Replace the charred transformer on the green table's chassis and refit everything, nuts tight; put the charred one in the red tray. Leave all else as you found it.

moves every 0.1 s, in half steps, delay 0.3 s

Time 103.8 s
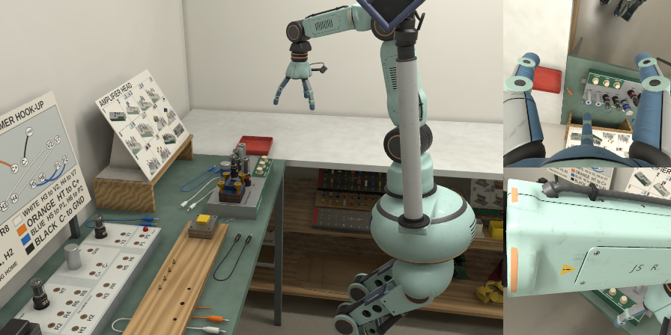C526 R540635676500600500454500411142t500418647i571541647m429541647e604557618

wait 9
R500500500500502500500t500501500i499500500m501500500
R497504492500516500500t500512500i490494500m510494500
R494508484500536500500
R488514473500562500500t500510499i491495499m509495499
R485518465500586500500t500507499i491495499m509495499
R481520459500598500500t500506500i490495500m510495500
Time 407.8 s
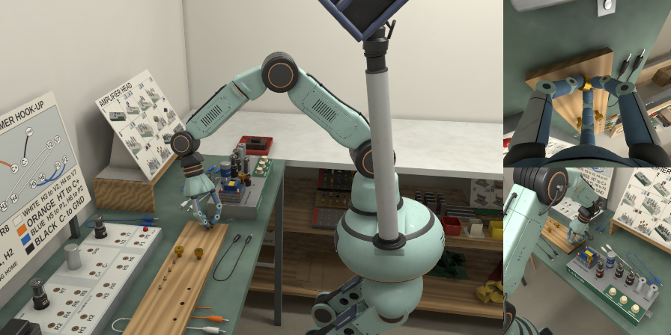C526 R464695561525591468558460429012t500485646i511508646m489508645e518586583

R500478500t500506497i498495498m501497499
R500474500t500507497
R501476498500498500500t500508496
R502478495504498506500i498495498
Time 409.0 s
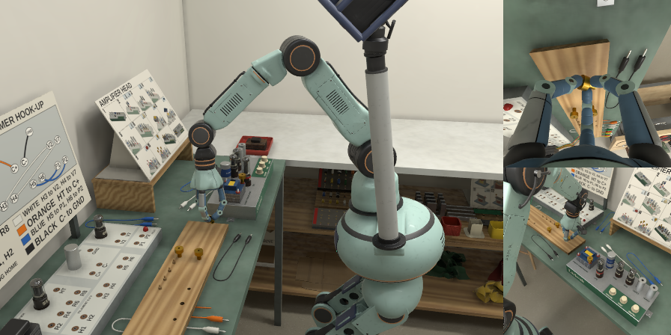C526 R466688557501599483569487429013t500484646i512507646m488507645e532573579

R512504477524492535500
R512504477523492532500m503494498
R513504480524492530500
R510506483524494530500
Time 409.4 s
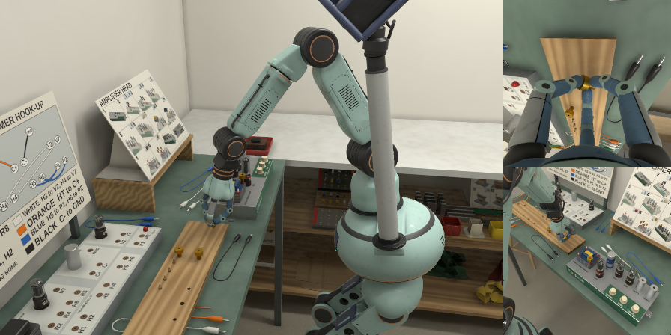C526 R468688553473596501573521435013t500484646i512506646m489506645e542567575

R509506480526494534500
R510506478529494537500
R509504475528494539500
R509506475530494540500
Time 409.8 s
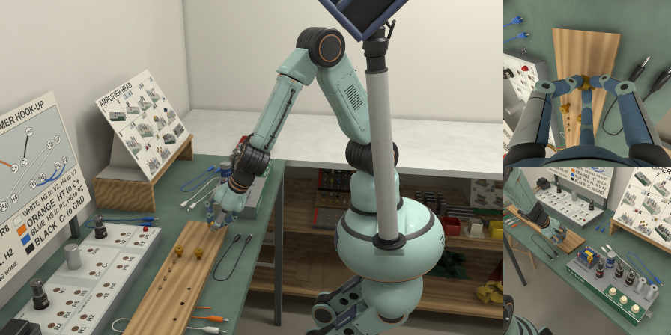C526 R470690548448584518567553447013t500484646i512506646m488506645e544567568

R509506475531494538500
R510508478532496536500
R510506478531498534500
R509506480528498530500
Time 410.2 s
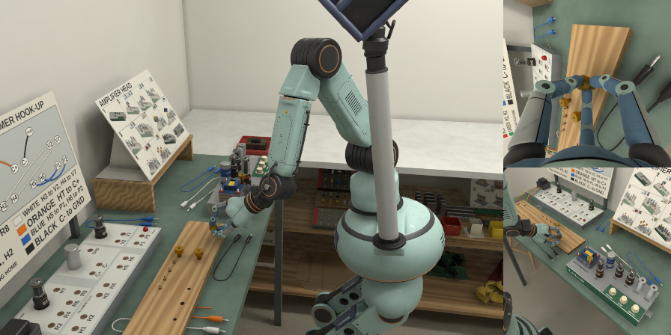C526 R472690543426560531550579465013t500484646i512506646m488506645e539573554

R507506485523498526500
R504506491518498519500
R502502495508500510500
hold
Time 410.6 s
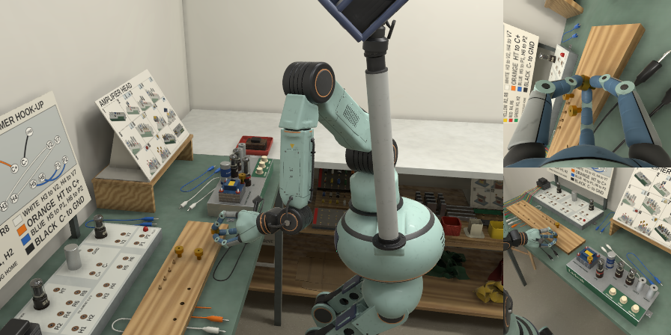C526 R473691539415535539531594484013t500484646i512506646m488506645e533585538

hold
hold
hold
R497510503
R496520505m502494498
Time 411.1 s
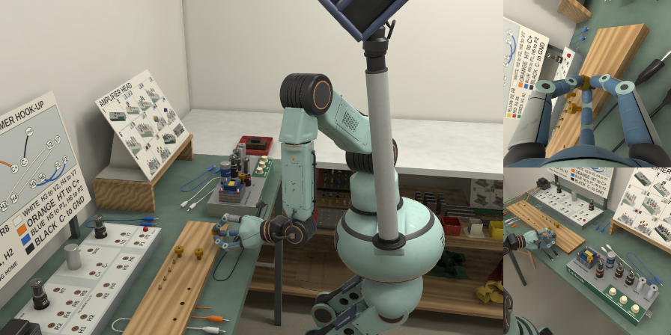C526 R474691538413529540526596487013t500484646i512506646m488506645e533588535

R496520505
R497518501
R500514500
R500510500
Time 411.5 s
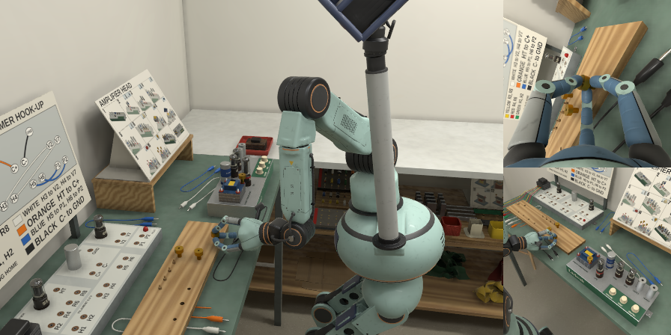C526 R473693539413529541526596487013t500484646i512506646m488506645e531590534

hold
hold
hold
Rt500506498i499497499m501498499
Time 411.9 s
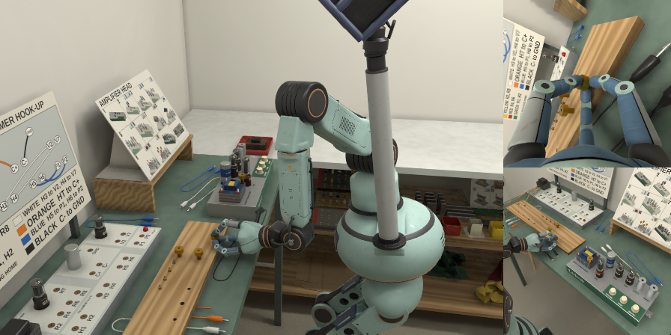C526 R473696539413529541526596487013t500482646i511506645m488504645e530592533

Rt500501500i500501500m499500500
Rt500498500i502501500m498501500
Rt500496499i504502500m496503500
Rt500493499i509505500m490507501
Rt500493499i509505501m488510502
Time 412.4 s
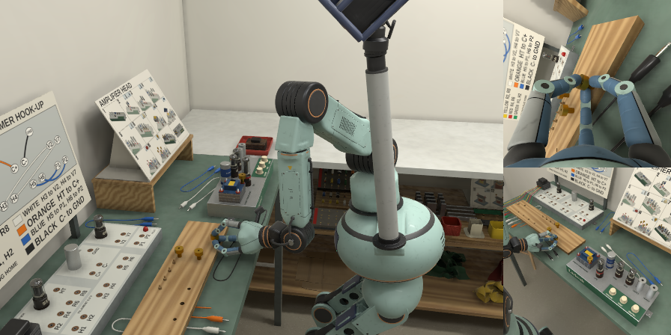C526 R473696539413529540526596487014t500481647i511506646m488504645e530592533

Rt500497500i507505501m487512503
Ri505505501m488513503
Rt500502500i505505501m489513503
R498506499503500499500t500501500i504505501m489514503
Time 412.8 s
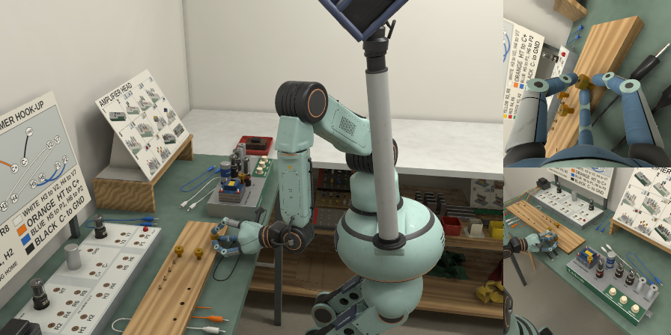C526 R473696539413529540526596487028t500473646i519509645m483504644e530592533

R498506499i504505502m490514503
R498504499i504506502m490515503
R498502499m490515503
R499500497m491516504
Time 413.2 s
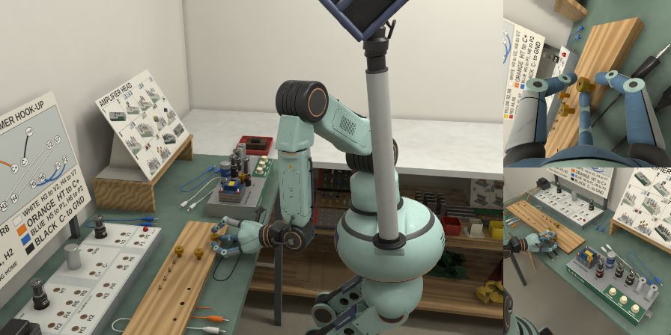C526 R473695539413529540526596487032t500474646i521511645m479506645e530592533

Rm492516503
R498504499m494516502
R498504499i501503501m495515502
Ri500502501m496515502
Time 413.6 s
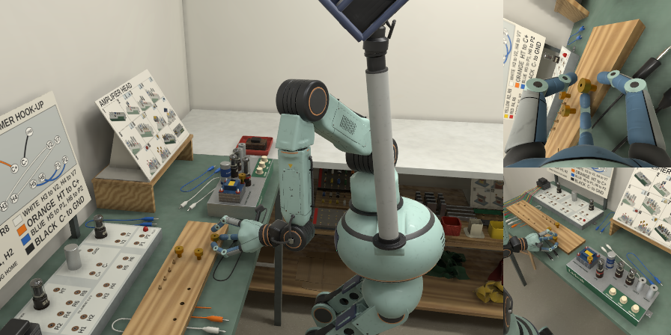C526 R473694539413529540526596487037t500474646i523513647m476510646e530591534

Ri500501501
R503506497i499500500m497514501
R510506493m498513501
R515506491m499513501
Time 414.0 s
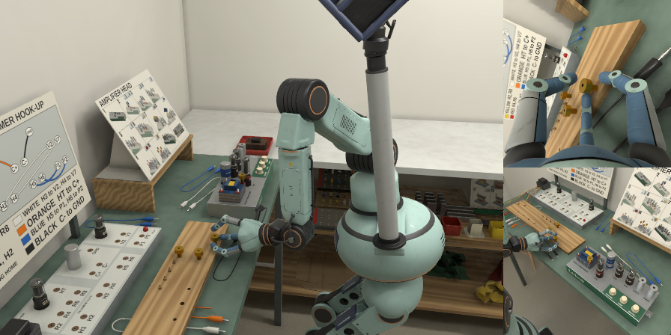C526 R473694539413529540526596487039t500474646i524515647m475513647e530591534

R517504492i499498499
R519502491m500511501
R522498490
R522480490i499499500m500509500
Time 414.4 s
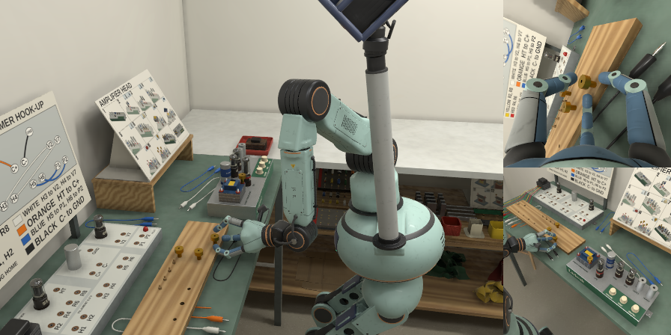C526 R475694538413529541526596487039t500474646i523515647m475515648e532591532

R517454492m501495499
R513446495m502489499
R508454497m502490499
R503472497m502494499
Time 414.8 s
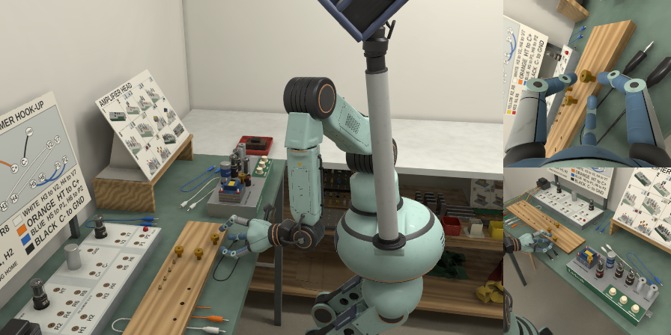C526 R480689536413529541526596488041t500474646i522513647m476523648e536586532

R501488498
hold
hold
R497498503487502485500t500495500i504502500m496502500
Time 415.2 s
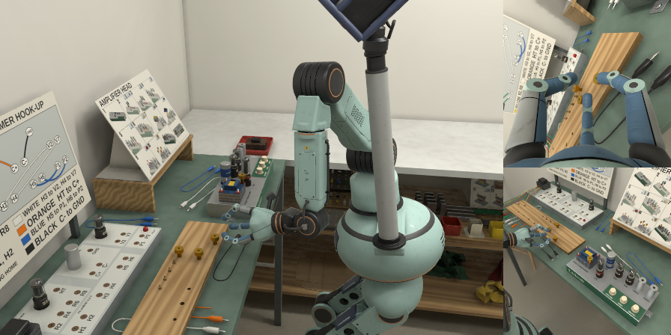C526 R481682535413529541527596488036t500474646i522513647m478513647e540581536

R495496502473506468500
R494496504464510464500i504502500
R491496505456516467500
R488496503450524469500
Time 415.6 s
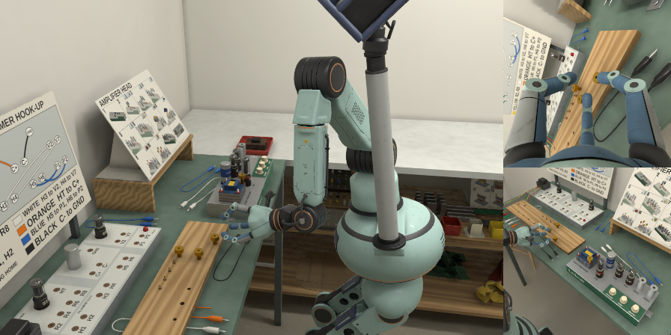C526 R480682535417539540534592481039t500472646i524514647m476514647e541578539

R485494504448530470500
R482494505447538472500
R481496507450544471500
R480496506452546470500
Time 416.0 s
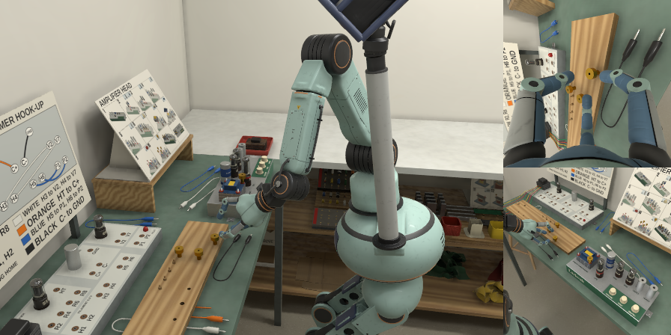C526 R479683536435569532548570447045t500469646i526515647m474515647e547568555

R480496506455550469500
R480496506459554464500
R480498506464554462500
R481500507470552460500
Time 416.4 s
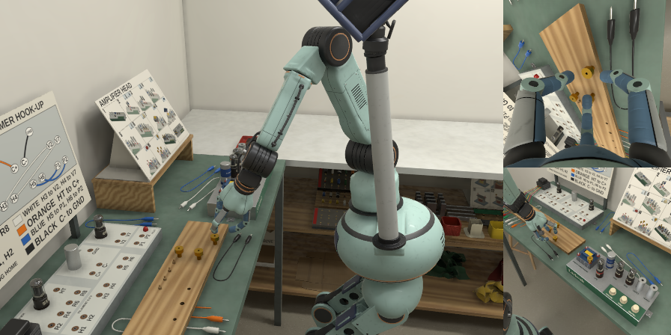C526 R475682537461590519535534413045t500469646i527515647m474515647e548565565

R484500506475548463500
R488500503485542476500
R491502500495534491500
R496500500498524499500
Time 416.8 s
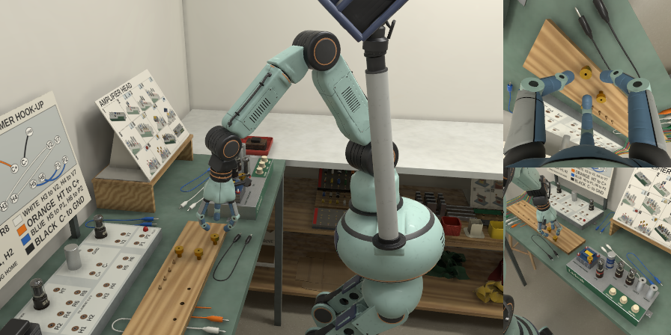C526 R472682539493600504502504400045t500469646i527515647m474515647e541568569

R497500501500516500500
hold
hold
hold
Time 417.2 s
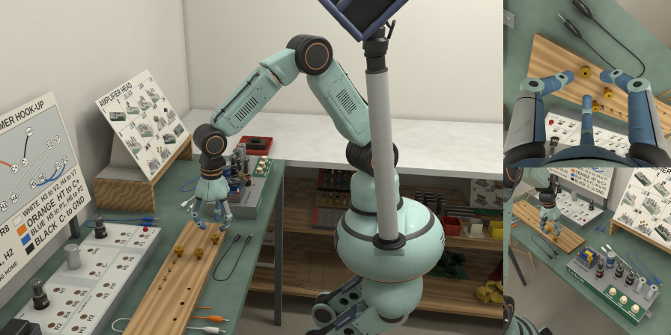C526 R470682539500600500478500402045t500469646i527515647m474515647e537571569

R502510501
R501522503
R499526502
R498524499
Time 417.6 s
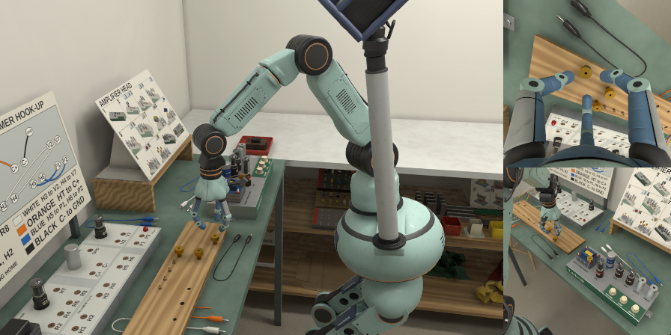C526 R470682539500600500477500403045t500469646i527515647m474515647e537571569

R501514498
hold
hold
hold
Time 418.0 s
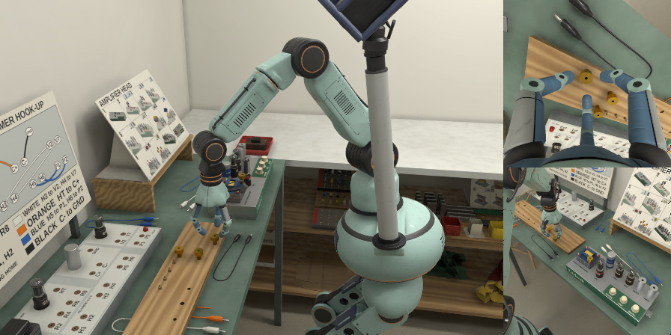C526 R470687539500600500477500403045t500469646i527515647m474515647e534572568

R499512502t500504500i495497500m505497500
R500522504
R501524503t500504500i495497500m505497500
R500520500t500504500i495497500m505497500
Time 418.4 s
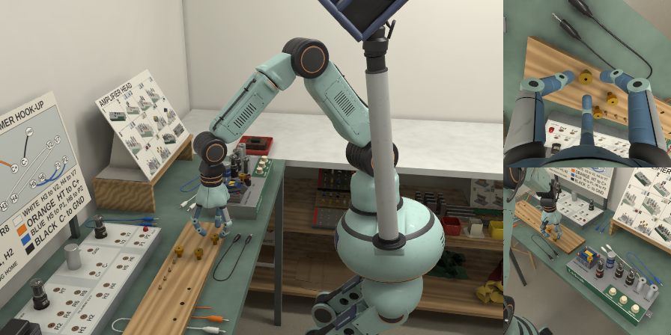C526 R470688539500600500477500403045t500469646i526515647m474515647e534573568

R500514500t500504500i495497500m505497500
R500508500t500504500i495497500m505497500
R500504500t500504501i495497500m505497500
Rt500504501i495497500m505497500
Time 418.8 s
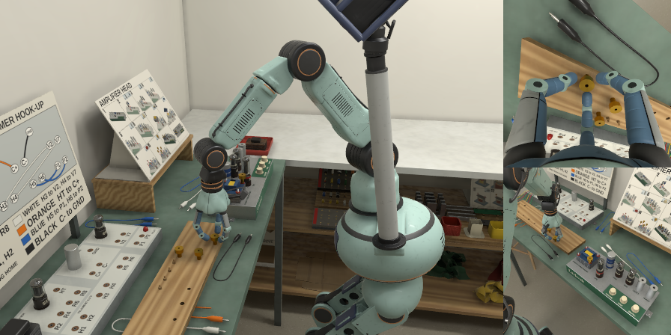C526 R470693539500600500477500403031t500475646i520511647m480511647e532574567

Rt500505500i497499500m501500500
Rt500506499i499500499
Rt500504498i493497497m507496497
Rt500508496i487492493m514492493
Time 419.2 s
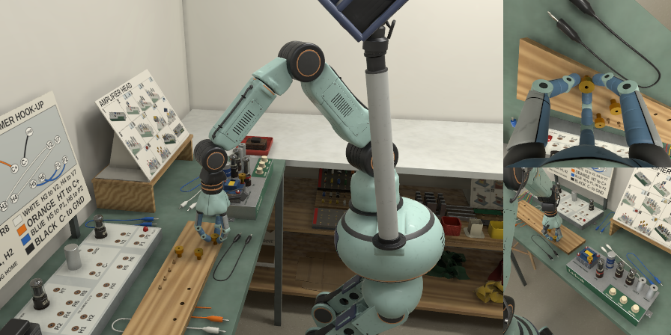C526 R470693539500600500477500403022t500480647i516509648m484509648e532575567

Rt500512494i482489490m520488489
Rt500513494i482490490
R500496500
R500484500
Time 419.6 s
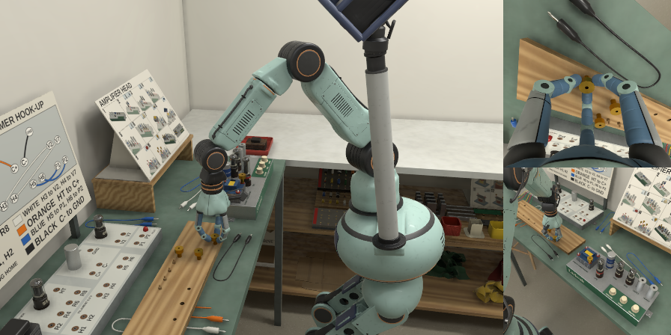C526 R470693539500600500477500403019t500482647i515508647m485508647e532575567

R500466500i482492490
R501438503
R500416509
R503416532
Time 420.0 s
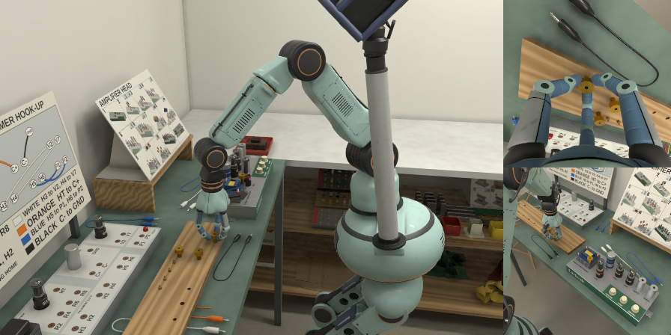C526 R470690539500600500477500403018t500482647i515507647m485508647e533573568

R504430559
R507456582
R507484595
R507496602
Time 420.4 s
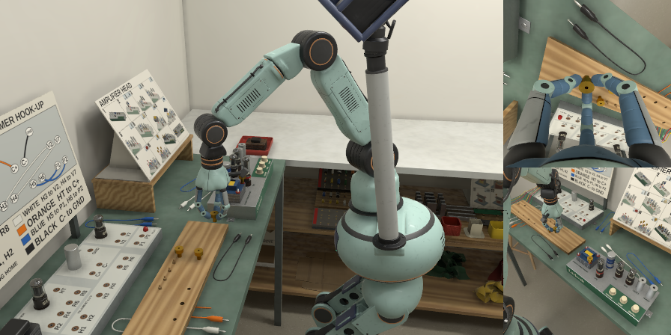C526 R471672546500600500477500403018t500482647i515508647m485508647e542567573

R509500603
R509500603
R509500603
R507500602
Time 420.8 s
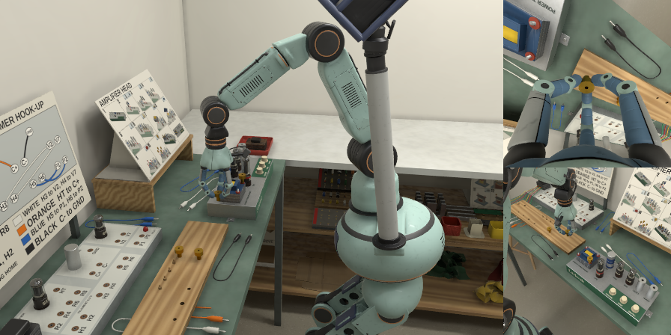C526 R472670565500600499477499403018t500482647i515508647m485508647e547564579

R508500604i482493490m519490489
R508500600
R507502591
R506508564
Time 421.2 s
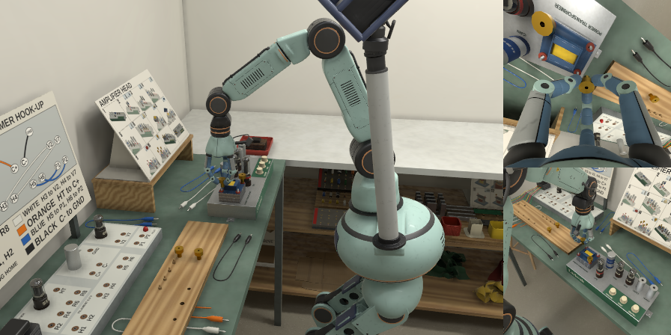C526 R475670591500600499477499403018t500482647i514508647m485508647e550563586

R503512537
R500508515
hold
R500500500
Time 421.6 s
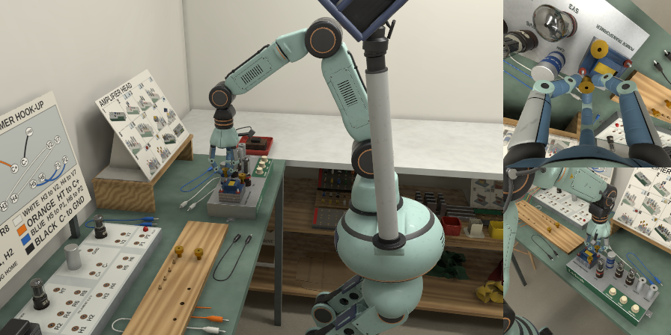C526 R476671605500600499477499403018t500482647i514508647m485508647e549563590

hold
hold
R500504500
R500506500
R500508500
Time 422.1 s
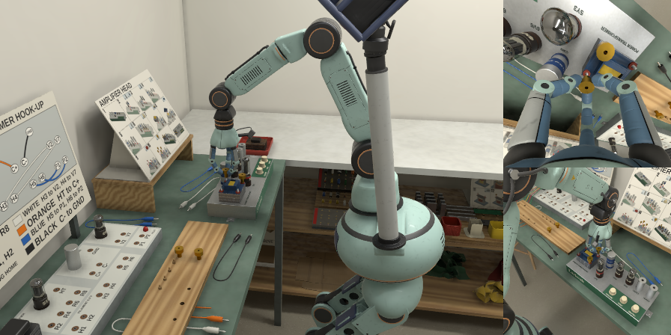C526 R476672606500600500477500403018t500482647i514508647m485508647e549564590

R500508500
R500508500
R500508500i482494491
R500506500
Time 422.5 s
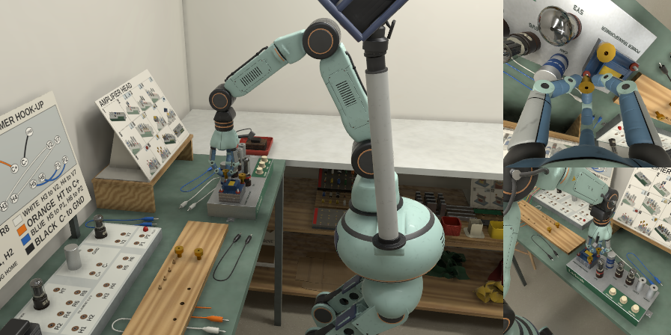C526 R476673606500600500477500403018t500482647i514508647m485508647e548564590

R500504500499502502500
R500500500499508502500
R498500499500518500500
R498500499500532500500
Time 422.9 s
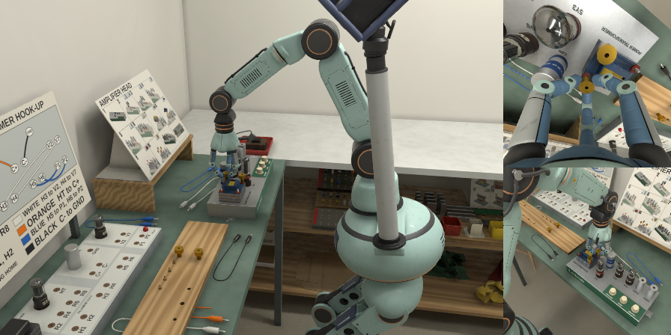C526 R476675606500600500477500403018t500482647i514508647m485508647e547564590

R498500499500544500500
R497500501500552500500
R497500501500552500500
R499498502500534500500
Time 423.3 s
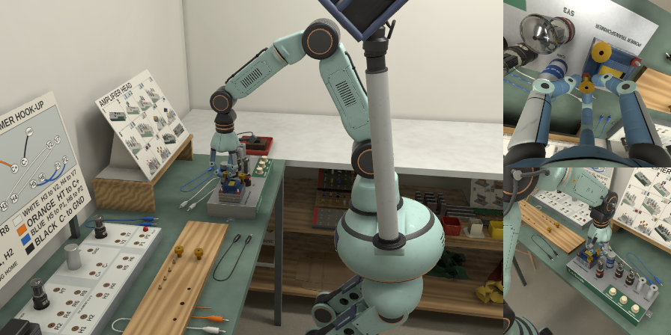C526 R476675606500600500460500409018t500482647i514508647m485508647e548564590

R499496502
hold
R498496499500500500500
hold
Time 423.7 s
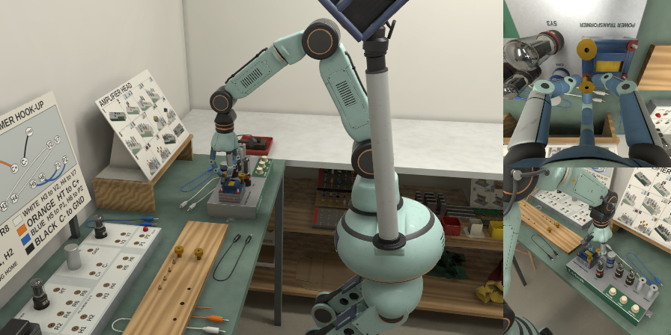C526 R476675606500600500434500424018t500482647i515508647m486509647e548564590

Ri480494490m519490489
Rt500509496i485495493m515492492
R499498502t500503499i495498498m505497498
R499500502500498500500t500499500i501500500m499500500
R500498500500488500500t500497500i502502500m497502500
R497498501501480498500t500495500i504503500m496502500
R480498506506486492500t500494499i505504499m494503499
R467500505508496486500t500497499i504502499m496502499
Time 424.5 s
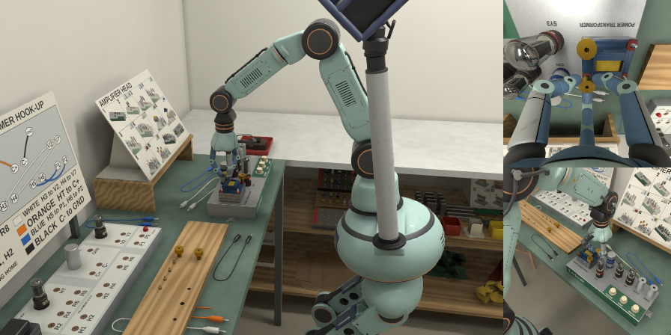C526 R476675606500600500436500424022t500480647i516509648m484509648e548564590

R485502476i501501499
R514502449t500501500
R546498470i499500500
R557500504500500500500t500511498
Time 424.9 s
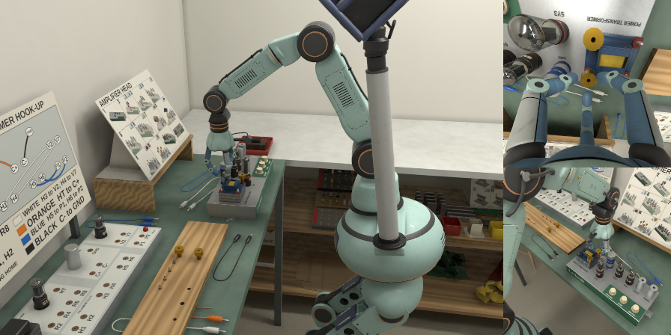C526 R472674607505600503442506419033t500475646i522512647m480512647e543567591

R529500542t500508498
R493502558t500502500m501498500
R463502543t500499500m502492499
R445502510m504491499
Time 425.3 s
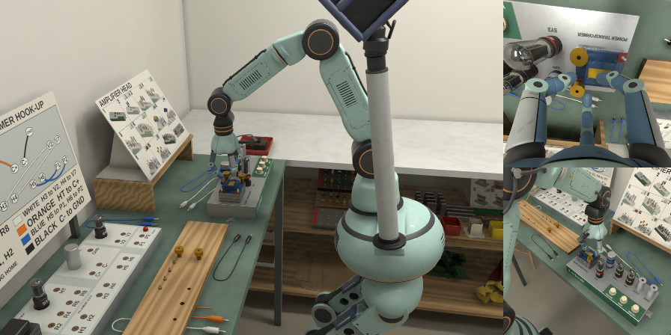C526 R480674602506600504443507418034t500475647i521512647m478514647e548564589

R453500468m501497499
R477500444i490500498m499498500
R521502453i491500498
R556502473i497500499
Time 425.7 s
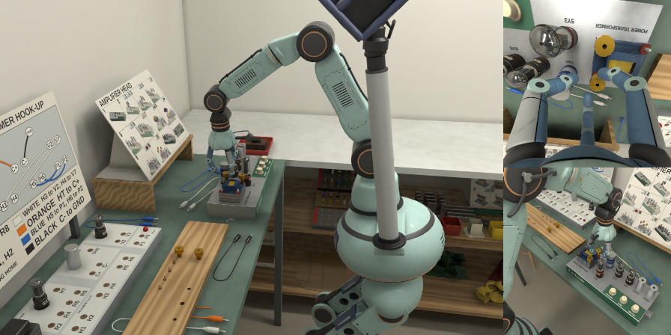C526 R474674610507600504443507418038t500476646i531509648m480513646e543567591

R557500504t500512497i499501500
R534500542t500508498i501500500
R494502557t500502500
R461502548t500499500
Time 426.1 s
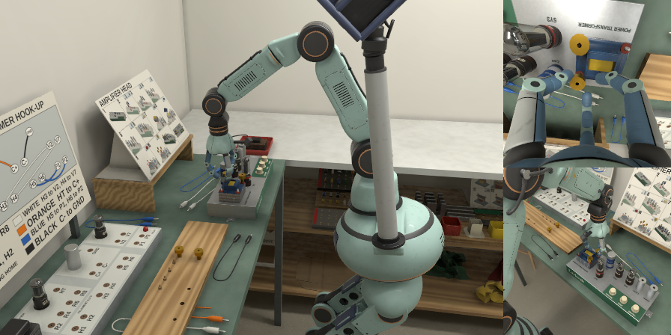C526 R476675602506600505443507418035t500471648i520512646m479511646e546565589

R448502509t500498501m501488499
R451500467m501497499
R480502447i488503499m501500500
R521502448i492501499
